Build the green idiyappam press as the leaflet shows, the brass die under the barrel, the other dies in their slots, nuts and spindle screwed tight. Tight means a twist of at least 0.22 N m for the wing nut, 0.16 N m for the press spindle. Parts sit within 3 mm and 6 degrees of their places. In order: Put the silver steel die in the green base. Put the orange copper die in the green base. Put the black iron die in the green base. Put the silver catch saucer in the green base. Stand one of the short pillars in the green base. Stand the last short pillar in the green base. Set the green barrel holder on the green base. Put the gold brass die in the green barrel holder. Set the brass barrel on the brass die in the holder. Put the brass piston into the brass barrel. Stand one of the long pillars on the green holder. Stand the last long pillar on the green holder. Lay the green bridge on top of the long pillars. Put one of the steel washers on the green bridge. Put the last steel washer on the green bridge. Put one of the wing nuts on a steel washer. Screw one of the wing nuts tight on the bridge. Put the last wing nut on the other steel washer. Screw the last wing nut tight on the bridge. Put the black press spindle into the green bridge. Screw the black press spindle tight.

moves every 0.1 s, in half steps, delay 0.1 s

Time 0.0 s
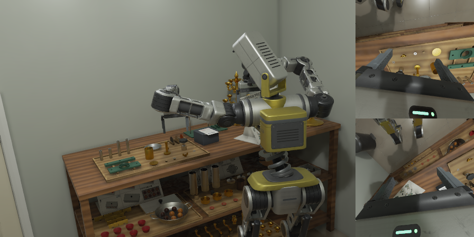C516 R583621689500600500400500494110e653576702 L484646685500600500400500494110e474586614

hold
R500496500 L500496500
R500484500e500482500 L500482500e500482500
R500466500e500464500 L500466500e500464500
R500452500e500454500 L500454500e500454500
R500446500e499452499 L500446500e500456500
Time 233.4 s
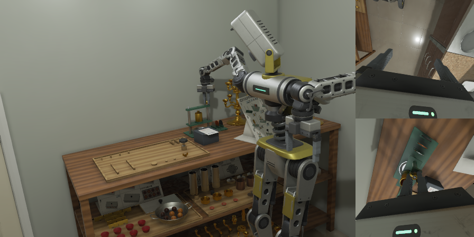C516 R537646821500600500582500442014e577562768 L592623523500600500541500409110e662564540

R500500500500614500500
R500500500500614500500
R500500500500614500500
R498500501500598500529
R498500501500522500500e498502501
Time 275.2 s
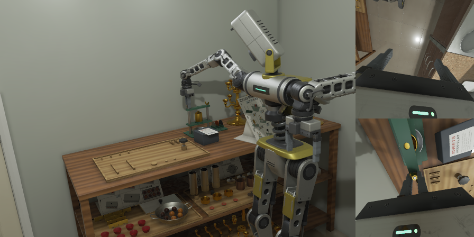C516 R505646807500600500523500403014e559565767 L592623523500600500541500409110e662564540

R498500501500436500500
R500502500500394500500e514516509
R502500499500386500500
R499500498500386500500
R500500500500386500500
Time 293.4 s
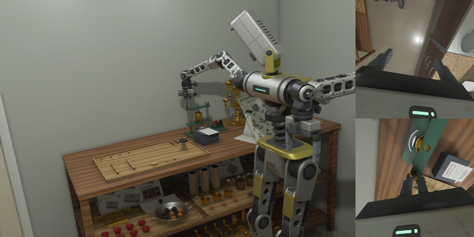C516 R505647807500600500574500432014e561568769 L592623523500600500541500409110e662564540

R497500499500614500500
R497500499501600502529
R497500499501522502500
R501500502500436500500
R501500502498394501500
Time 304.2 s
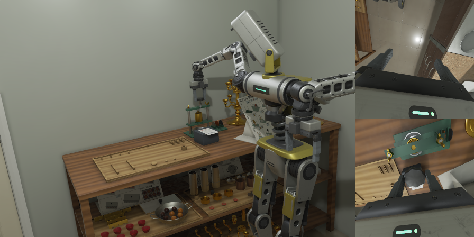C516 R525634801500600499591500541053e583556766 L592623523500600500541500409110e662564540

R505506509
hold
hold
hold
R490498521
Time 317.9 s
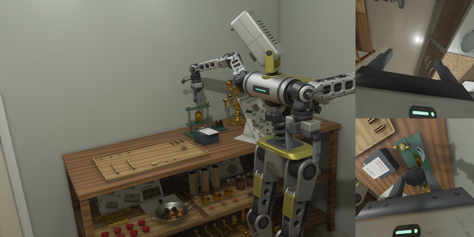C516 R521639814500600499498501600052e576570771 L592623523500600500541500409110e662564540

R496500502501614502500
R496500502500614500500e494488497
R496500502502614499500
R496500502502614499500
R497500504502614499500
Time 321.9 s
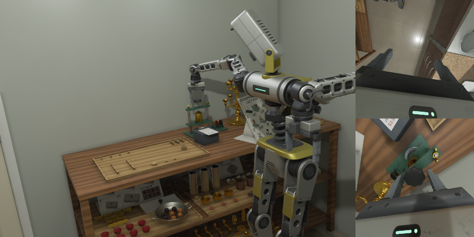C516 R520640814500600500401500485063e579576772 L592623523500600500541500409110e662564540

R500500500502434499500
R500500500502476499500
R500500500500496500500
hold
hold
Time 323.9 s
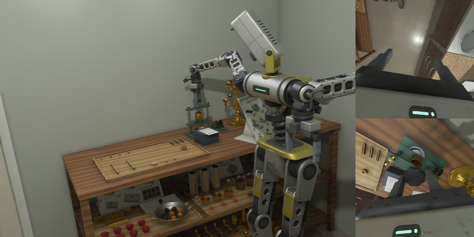C516 R521640814500600499557501582052e575567770 L592623523500600500541500409110e662564540

R497502504502614499500
R497502504502614499500
R497502504502614499500
R499502503502614499500
R499502503502614499500
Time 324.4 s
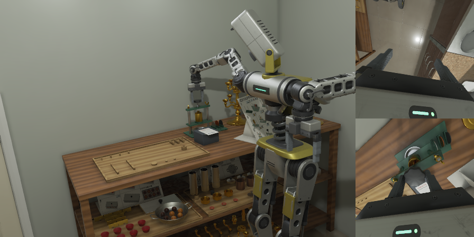C516 R521640814500600499600500491052e572563769 L592623523500600500541500409110e662564540

R499502503502612499500
R499502503502612499500e486488494
R499502503500614500500
R499502503500614500500
R499502503500614500500
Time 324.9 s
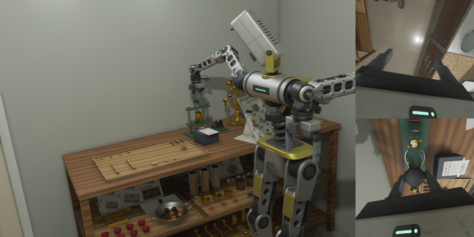C516 R520640814500600500543500410052e568559767 L592623523500600500541500409110e662564540

R501502502500600500511
R501500502500522500500
R501500502500436500500e515512508
R500500500500394500500
R500500500502386499500
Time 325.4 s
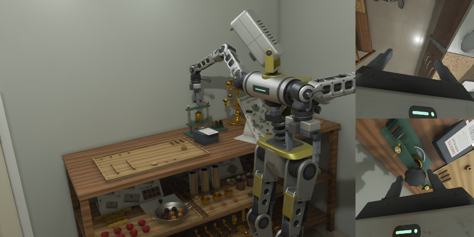C516 R521640814500600500525500403063e568559767 L592623523500600500541500409110e662564540

R499500498502386499500
R499500498500386500500
R500500500500386500500e517522511
R501502502500386500500
R500502500500386500500
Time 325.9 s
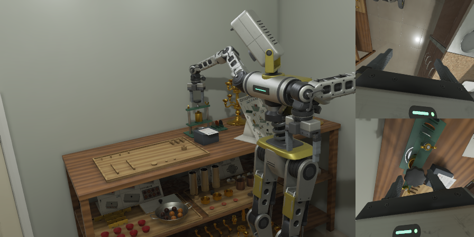C516 R520640814500600500596500474063e573564769 L592623523500600500541500409110e662564540

R500500500500388500500
R500500500500388500500
R500500500500386500500
R500500500500386500500e511520508
R500500500500386500500
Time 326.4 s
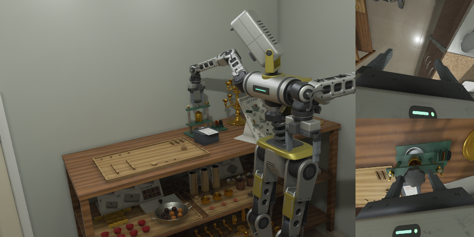C516 R520640814500600500571500570063e575568770 L592623523500600500541500409110e662564540

R500500500500386500500
R500500500500386500500
R500500500500386500500
R500500500500386500500e508516503
R500500500500388500500
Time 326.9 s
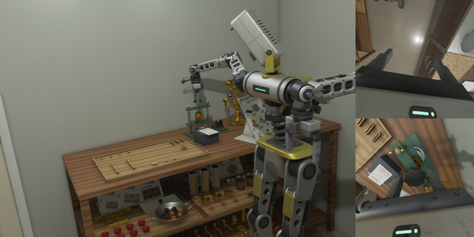C516 R521640814500600500475500597063e577572772 L592623523500600500541500409110e662564540

R500500500500388500500
R500500500500386500500
R500500500500386500500
R500500500500386500500e505518504
R500500500500386500500
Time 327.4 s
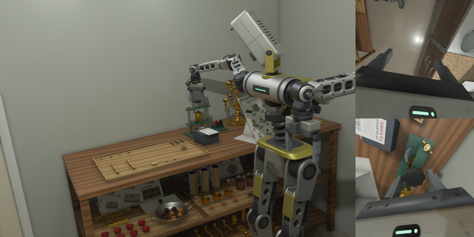C516 R520640814500600500404500527063e578575772 L592623523500600500541500409110e662564540

R500500500500386500500
R500500500500394500500
R500500500500434500500
R500500500500476500500
R500500500500496500500
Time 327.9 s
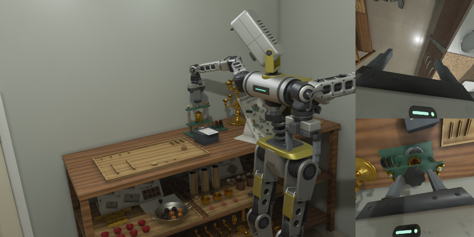C516 R520640814500600500415500448063e579577772 L592623523500600500541500409110e662564540

hold
R500500500500508500482
R500500500500548500500
R500500500500588500500e497494499
R500500500500610500500
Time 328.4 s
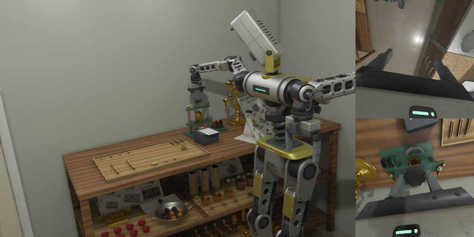C516 R521640814500600500405500468052e579576772 L592623523500600500541500409110e662564540

R500500500500614500492
R500500500500614500500e497494499
R498500501500614500500
R498500501500614500500
R498500501500614500500
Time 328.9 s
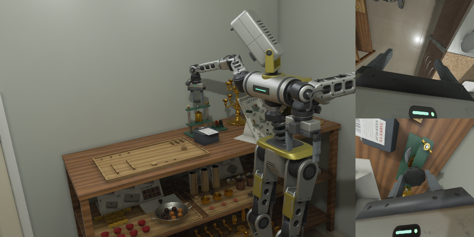C516 R521641814500600500425500566052e578573772 L592623523500600500541500409110e662564540

R498500501500614500500
R498500501500614500500e496490497
R498500501500614500500
R496500502500614500500
R496500502500614500500
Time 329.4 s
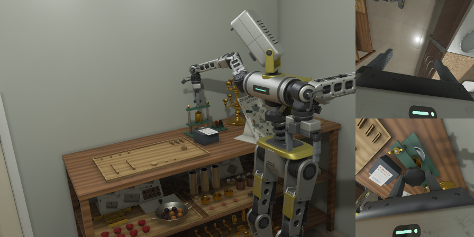C516 R521641814500600499519501598052e576570771 L592623523500600500541500409110e662564540

R496500502502614499500e494490497
R496500502503614501500
R497500504503614501500
R497500504502614499500
R497500504500614500500
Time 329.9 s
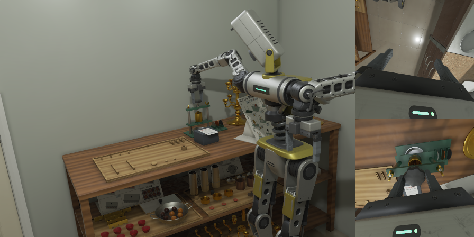C516 R521641814500600500595500532052e574566770 L592623523500600500541500409110e662564540

R499500503502614499500
R499500503502614499500e488486495
R499500503500614500500
R499500503500614500500
R499500503500614500500
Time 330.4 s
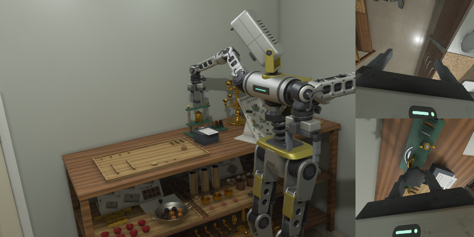C516 R520641814500600500575500434052e570561768 L592623523500600500541500409110e662564540

R499500503502614499500
R499500503502614499500
R501500502500598500511e486490494
R501500502500520500500
R500502500500436500500
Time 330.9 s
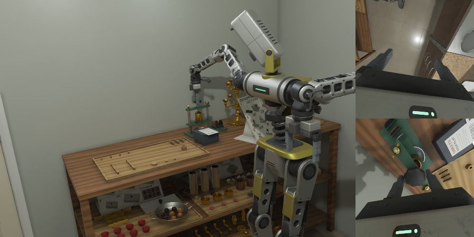C516 R520641814500600500493500400063e567558766 L592623523500600500541500409110e662564540

R500500500500394500500
R500500500500388500500
R500500500502388499500
R500502500502386499500e519520510
R500500500500386500500
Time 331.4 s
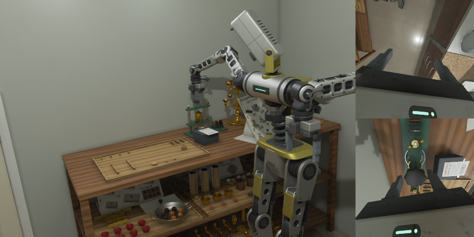C516 R520641814500600500577500436063e571562768 L592623523500600500541500409110e662564540

R500500500500388500500
R500500500500388500500
R500500500500388500500
R500500500500388500500
R500500500500386500500e513520507
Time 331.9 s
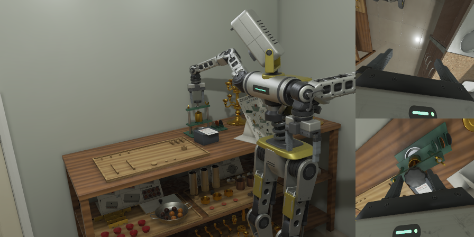C516 R520641814500600500594500534063e574566770 L592623523500600500541500409110e662564540

R500500500500386500500
R500500500500388500500
R500500500500388500500
R500500500500394500500
R500500500500432500500
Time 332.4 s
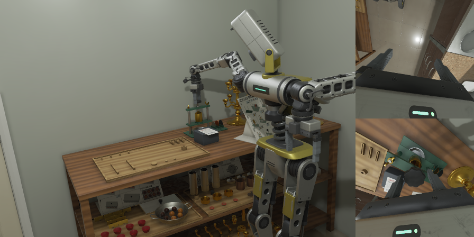C516 R520641814500600500519500598063e576570771 L592623523500600500541500409110e662564540

hold
hold
hold
R500500500500500500476
hold
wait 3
